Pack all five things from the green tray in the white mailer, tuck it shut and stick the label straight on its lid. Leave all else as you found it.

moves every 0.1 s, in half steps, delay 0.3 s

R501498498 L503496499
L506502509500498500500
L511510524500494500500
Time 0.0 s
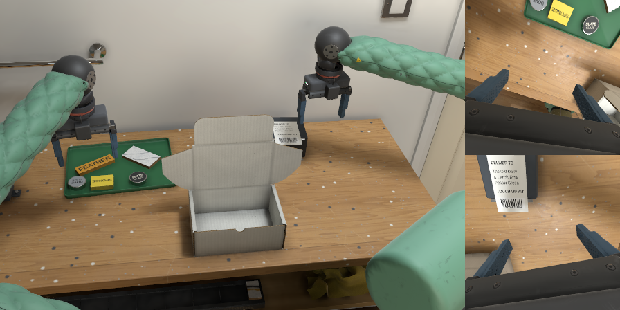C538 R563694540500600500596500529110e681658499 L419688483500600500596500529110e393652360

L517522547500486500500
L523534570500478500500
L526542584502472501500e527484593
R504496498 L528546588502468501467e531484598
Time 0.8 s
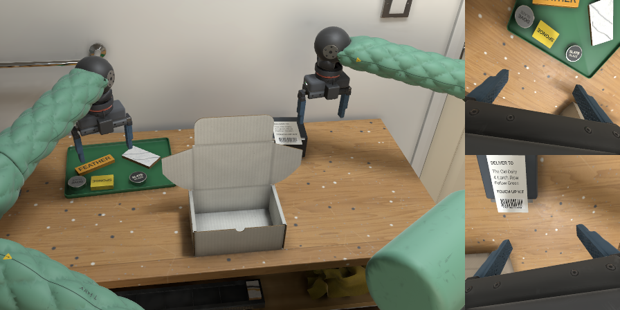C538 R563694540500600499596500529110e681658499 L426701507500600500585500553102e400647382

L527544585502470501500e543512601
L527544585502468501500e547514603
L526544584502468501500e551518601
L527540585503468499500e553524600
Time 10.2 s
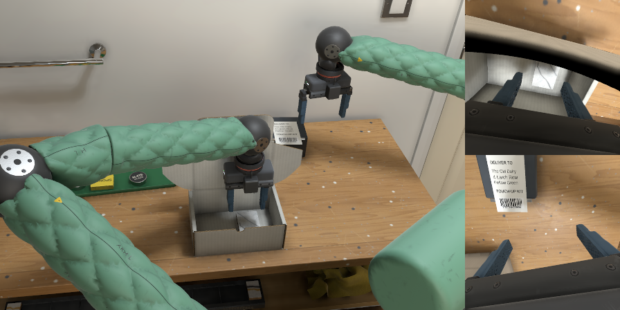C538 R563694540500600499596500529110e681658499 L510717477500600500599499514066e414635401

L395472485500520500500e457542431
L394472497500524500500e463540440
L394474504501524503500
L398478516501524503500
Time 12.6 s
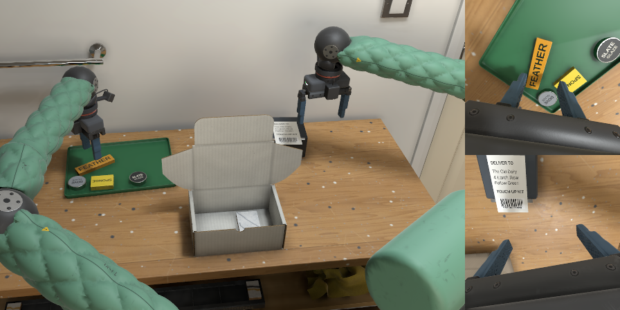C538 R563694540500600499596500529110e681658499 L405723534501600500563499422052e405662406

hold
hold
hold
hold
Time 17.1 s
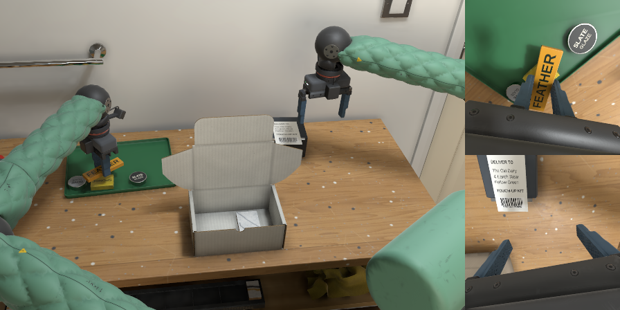C538 R563694540500600499596500529110e681658499 L419724512499600501572501430029e396661384

L565474402498476499500e486504445
L569472407498474499500e489502455
L574472415498474499500e494496462
L584472424498472499500
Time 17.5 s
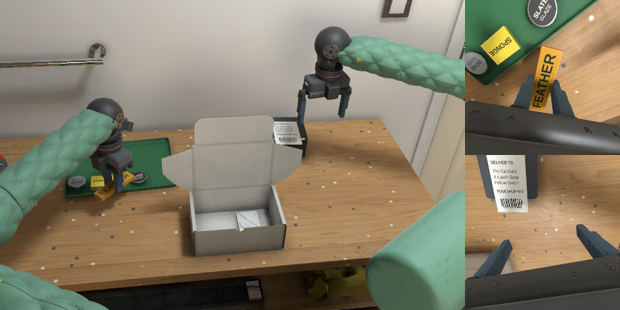C538 R563694540500600499596500529110e681658499 L431720492499600501582501443029e392661369

L594472435498472499500
L604472449500470500500
L612476462500470500500e515464532
L614482477498470499500e523452549
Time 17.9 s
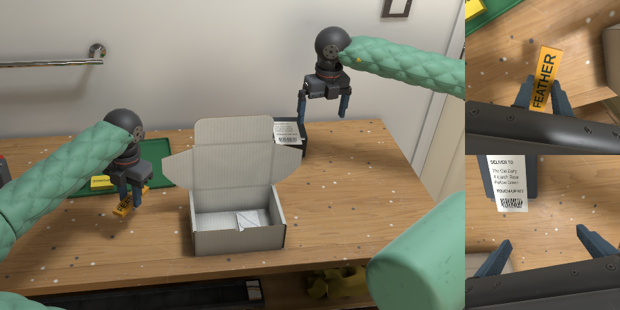C538 R563694540500600499596500529110e681658499 L446716475499600500591501460029e391660361

L619484488499470497500e531450566
L617490501499472497500e536454579
L618492511501474498500e542450588
L618494518500474500500e551448596
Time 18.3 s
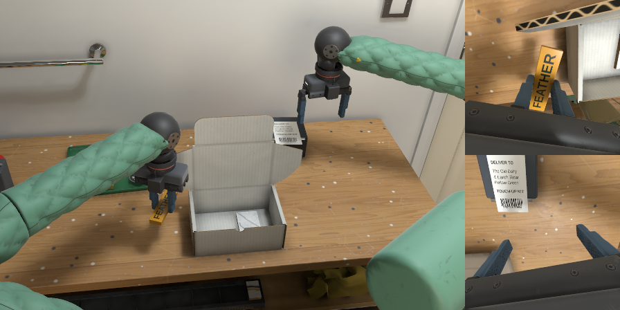C538 R563694540500600499596500529110e681658499 L469711468499600500598501480029e395651368

L613496522500474500500e557450598
L613500529501474498500e562454601
L606500532501476498500e564460598
L585504528501484498500e554474582
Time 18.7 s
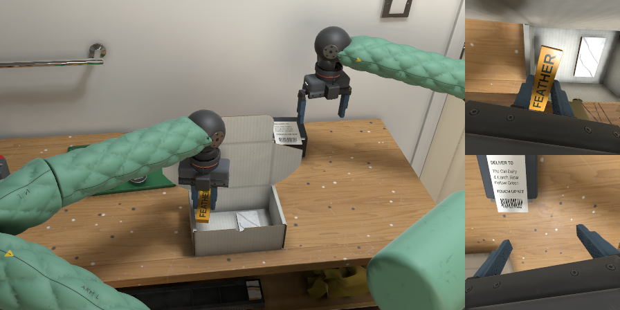C538 R563694540500600499596500529110e681658499 L493711471499600500600501500029e405640386

L559506520
L529504510
hold
hold
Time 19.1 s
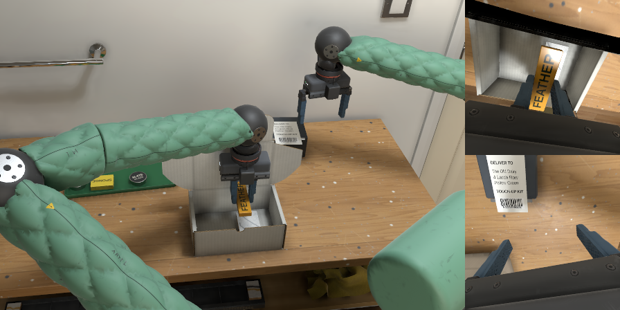C538 R563694540500600499596500529110e681658499 L512712477500600500599500514029e416633401

hold
hold
hold
hold
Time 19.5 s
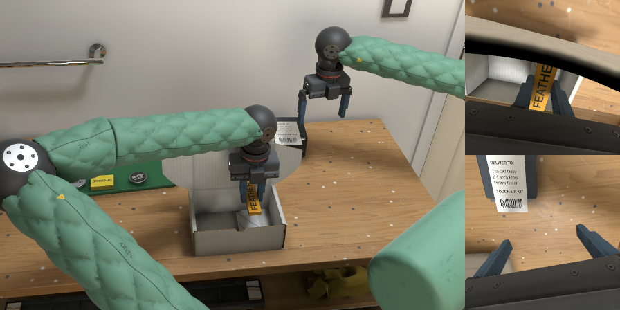C538 R563694540500600499596500529110e681658499 L515712478500600500599500514029e416633402

L498498499
hold
hold
hold
L501514498
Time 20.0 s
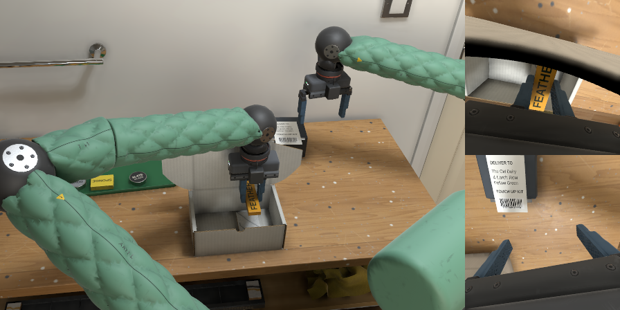C538 R563694540500600499596500529110e681658499 L514712478500600500599500514029e416633402

L501536498499500502500
L501564498e502528533
L501578498e501532534
L501576498e501534532
L501560498e500532529
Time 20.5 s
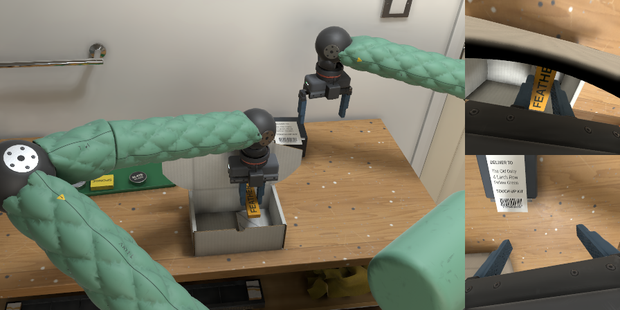C538 R563694540500600499596500529110e681658499 L514718478499600500599501514029e416635405

L501534498e500524522
L499516497500500500512e500514514
L499504497
hold
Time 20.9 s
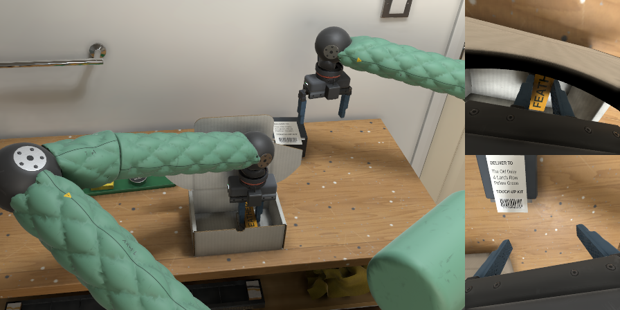C538 R563694540500600499596500529110e681658499 L514732478499600500599501514029e416640409

hold
hold
hold
L501476498
L499454497
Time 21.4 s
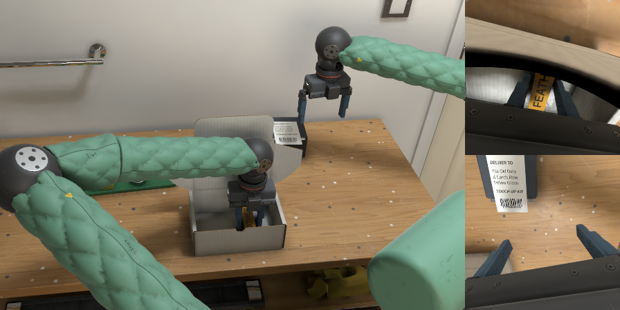C538 R563694540500600499596500529110e681658499 L514734478499600499599501514041e416641409

L494424494e497482479
L482410491e493476464
L453422481e473490443
L421446471500502500500e452514425
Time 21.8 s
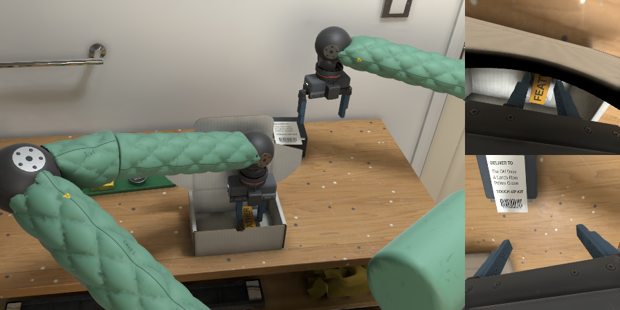C538 R563694540500600499596500529110e681658499 L514728478499600500599501514041e416639408

L398464468500508500500e443532416
L392468474500516500500e446540418
L395468485500524500500e454542428
L397468496500526500500e462540438
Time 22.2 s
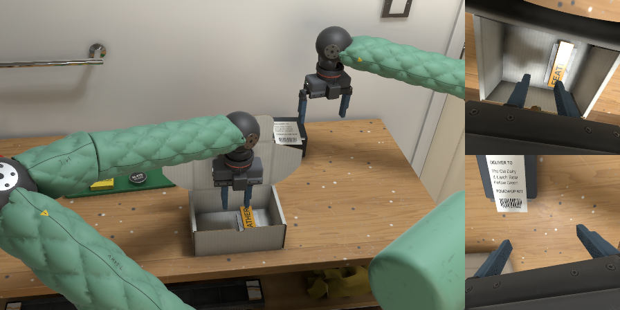C538 R563694540500600499596500529110e681658499 L500713473500600500599500511041e407638389

L396468505500528500500e468538450
L397472513499528502524e476534465
L395482524501528503500e482532476
L399492533501526503500e488528489
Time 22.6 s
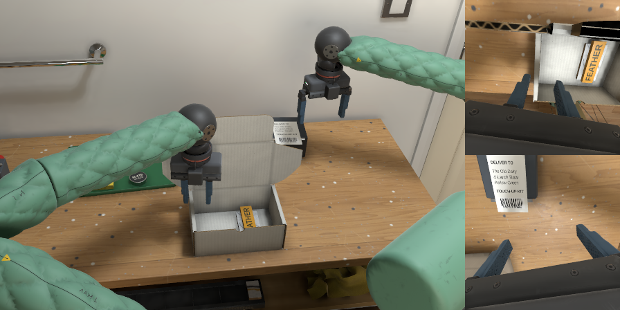C538 R563694540500600499596500529110e681658499 L480708472501600500600499496041e400645376

L400500542502528501500e492526502
L407508546500528500500e494524513
L406516551502528501500e497522519
L410520553501526503500
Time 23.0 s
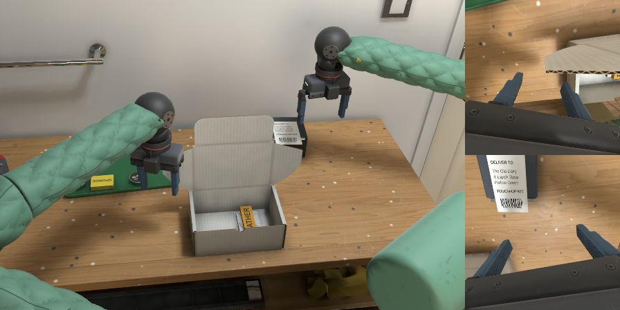C538 R563694540500600499596500529110e681658499 L458705477500600500597500476065e395652368

L413524555501526503500
L414528558502528501500
L414528558502528501500e506514545
L415526559502526501500e508512549
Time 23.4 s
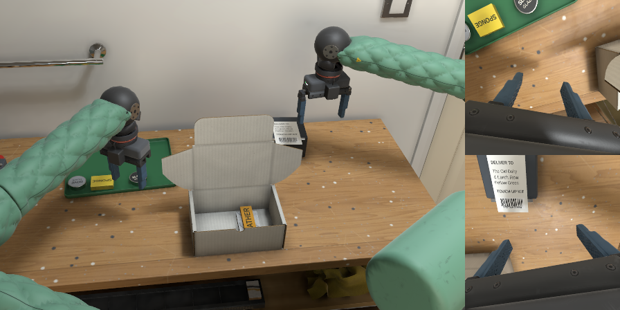C538 R563694540500600500596500529110e681658499 L435710490500600500589500455065e393657370

L416524562502528501500e511510555
L415526559502528501500e512516558
L415524559502530501500e514516562
L418526558502530501500e516518566
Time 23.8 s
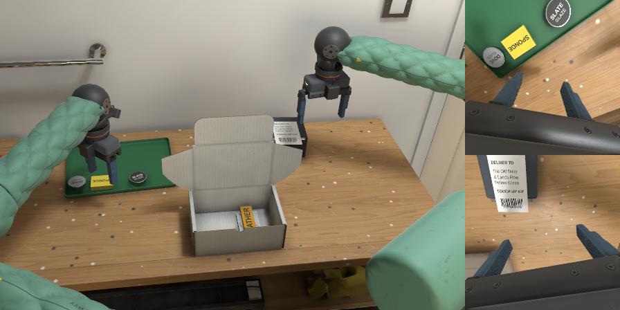C538 R563694540500600500596500529110e681658499 L417716502501600500578499438065e394660377

L440524544501524503500
L460522528501516503500
L482510512
L498500503502502501500
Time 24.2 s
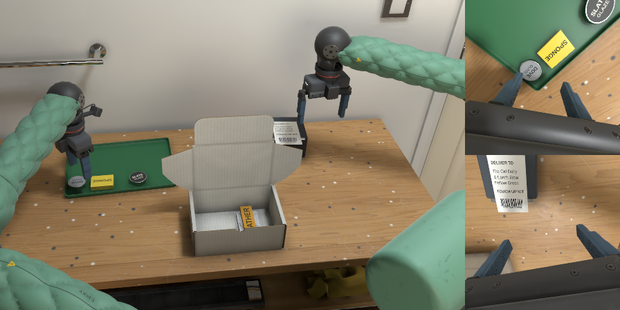C538 R563694540500600499596500529110e681658499 L401721513501600500566499424065e395662384

L503496499
hold
L503496499
hold
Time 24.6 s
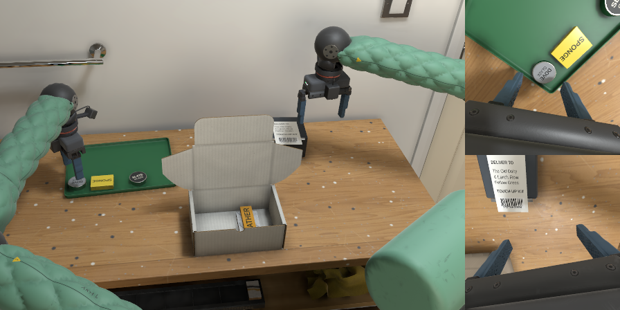C538 R563694540500600500596500529110e681658499 L397724515501600500562500421065e396664387

L506494499
L506494499
hold
hold
hold
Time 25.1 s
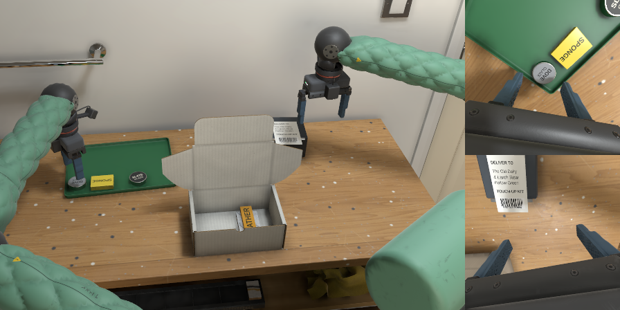C538 R563694540500600499596500529110e681658499 L398724515500600500562500421065e396664388

L503506499
L503518499
L501532498
L501538498
L501534498e504512522
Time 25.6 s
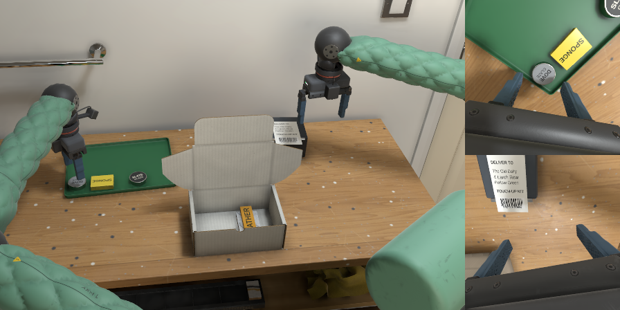C538 R563694540500600499596500529110e681658499 L398725516500600500562500421065e396664388

L503528499
L503518499
L502514497
L502504497
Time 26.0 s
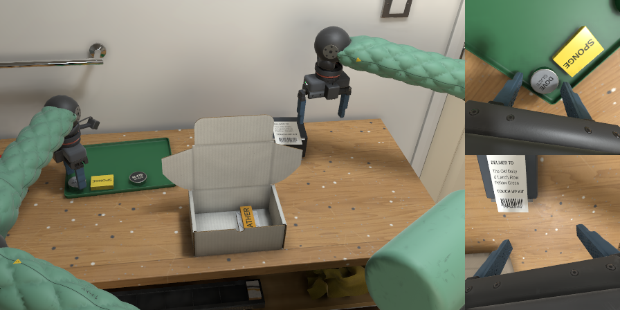C538 R563694540500600499596500529110e681658499 L397734516500600500562500421065e396667388

hold
hold
L503496499499500502479
hold
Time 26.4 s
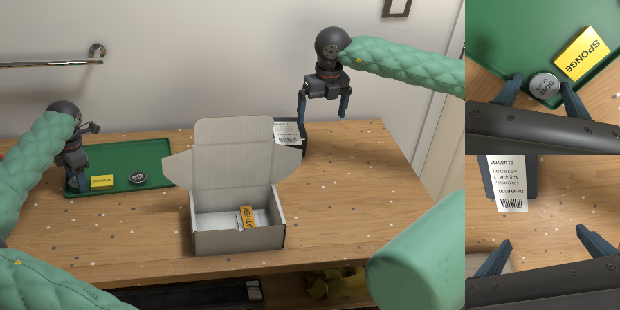C538 R563694540500600499596500529110e681658499 L398736516501600500562500421065e395668388

hold
hold
hold
L501496498500500500496
hold
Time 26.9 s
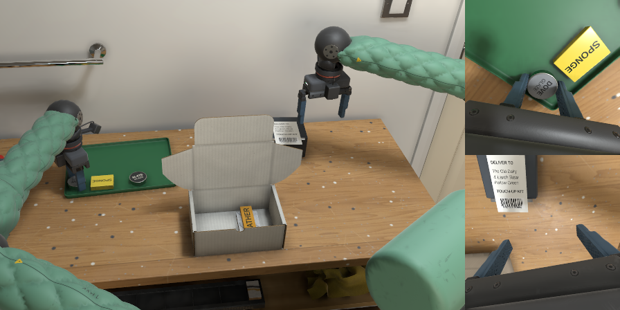C538 R563694540500600499596500529110e681658499 L398736516500600500562500421047e396668389

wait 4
L502496497
hold
hold
hold
L501484498
L505470496
L525450481502498501500
L548442464502494501500e499480483
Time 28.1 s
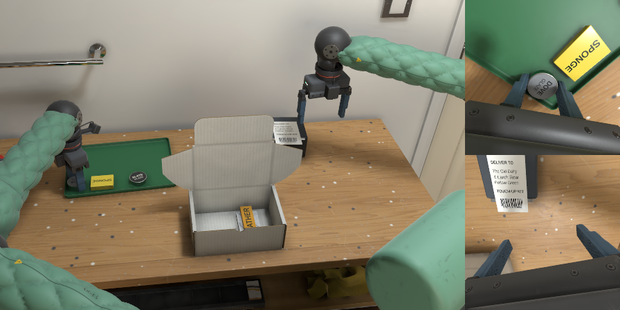C538 R563694540500600499596500529110e681658499 L397736516500600500562500421047e395668389

L569444447500484500500e498476474
L582452442498474499500
L585458437498470499500
L584460438499470497500
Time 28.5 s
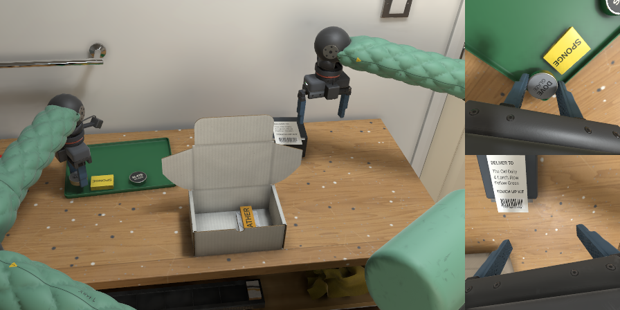C538 R563694540500600499596500529110e681658499 L403727511499600501564501423047e394664382

L585458437499470497500e497484472
L585456437500470500500
L588454436500468500500
L589458439498468499500
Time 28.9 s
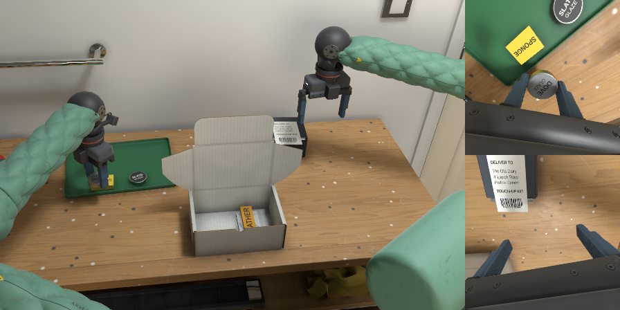C538 R563694540500600499596500529110e681658499 L421719498500600501579500438047e393661373

L590462440498470499500e504482493
L591466446498470499500e507476497
L596474449498470499500e508476506
L600482454498470499500e510476514
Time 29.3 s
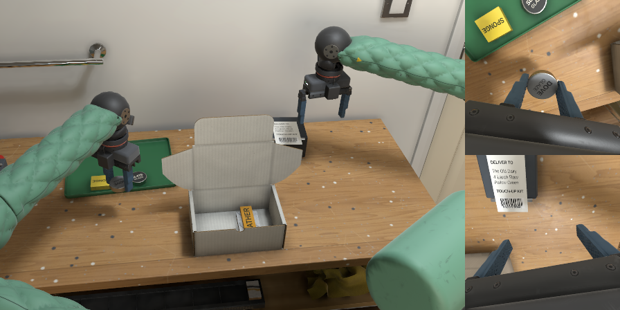C538 R563694540500600499596500529110e681658499 L438711485499600501590501457047e392658366

L605492462501468498500e514474526
L608500471501468498500e519470539
L611508481498468499500e526464555
L611512492498468499500e531464569
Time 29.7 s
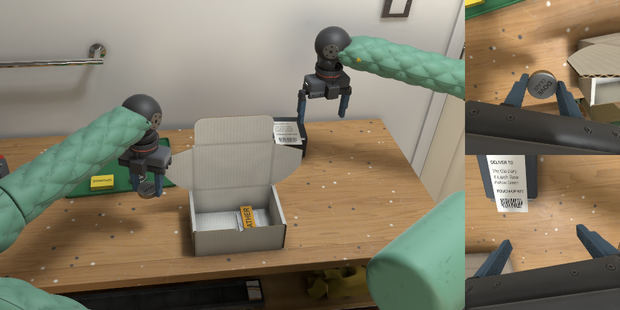C538 R563694540500600499596500529110e681658499 L455706476499600500597501475047e393654366

L610512504500468500500e538462580
L604512514501470498500e543462584
L584512518501480498500e539470574
L558512514501490498500
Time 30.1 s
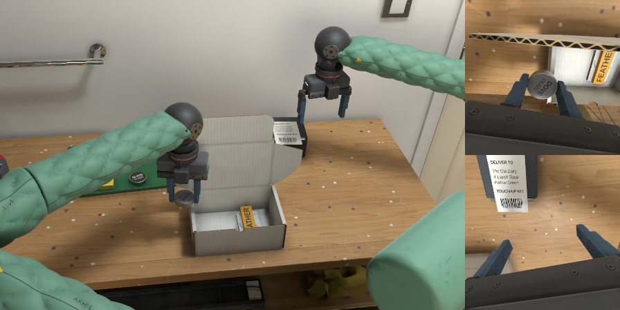C538 R563694540500600499596500529110e681658499 L480709472499600500600501502047e400644378

L529506507
L509500501
hold
hold
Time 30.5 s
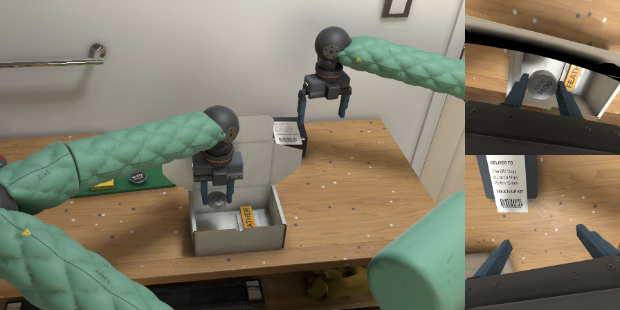C538 R563694540500600499596500529110e681658499 L496712475500600500599500514047e406639388

hold
hold
hold
L500498500
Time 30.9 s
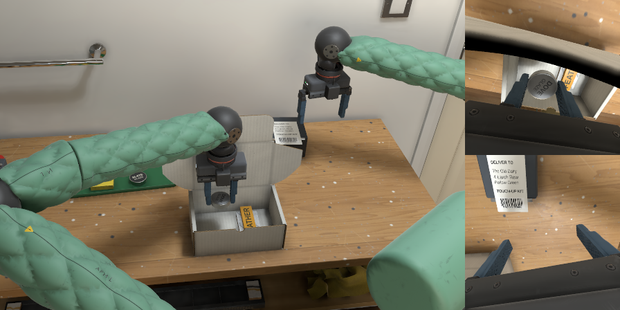C538 R563694540500600499596500529110e681658499 L496712475500600501599500514047e406640388

hold
L501498498
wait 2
L501510498
L501528498
L501552498
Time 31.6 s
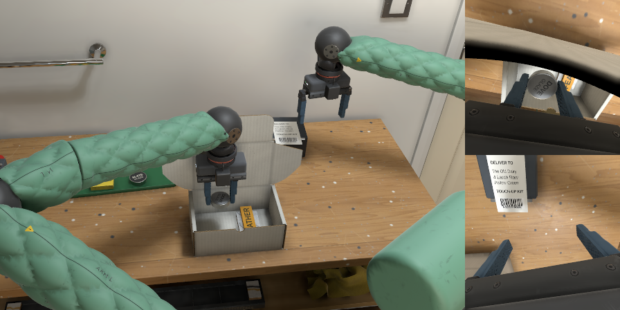C538 R563694540500600499596500529110e681658499 L496712476500600501599500514047e406640388

L501566498499502502500e502522530
L502576497e502526533
L503570499500500500500e499528531
L501558498e498528525
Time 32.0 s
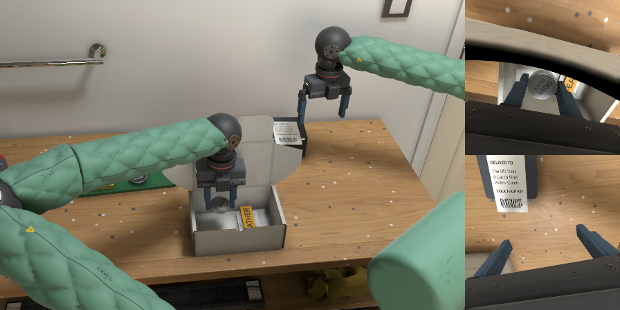C538 R563694540500600499596500529110e681658499 L496720476500600500599500514047e405643391

L501538498
L502520497
L501508498500500500512
L501502498
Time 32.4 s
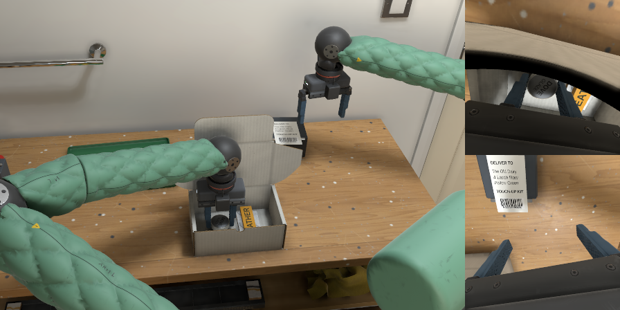C538 R563694540500600499596500529110e681658499 L496734476500600500599500514047e405648395

hold
hold
hold
hold
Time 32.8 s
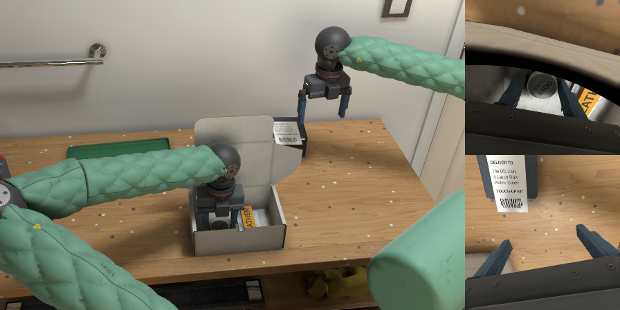C538 R563694540500600499596500529110e681658499 L496737476500600500599500514059e405648395

L501476498
L501452498
L501420498e507474490
L499398494e508466481
L487394484e499472466
L466410472e487490451
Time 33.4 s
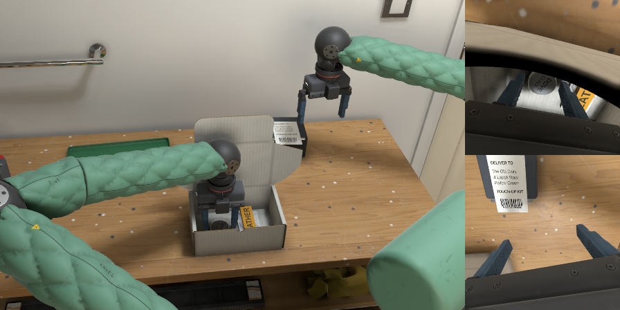C538 R563694540500600499596500529110e681658499 L496731476500600500599500514059e405645393

L431436473e474510437
L403460483e465530433
L387480492e464542438
L386490498500498500523e469542446
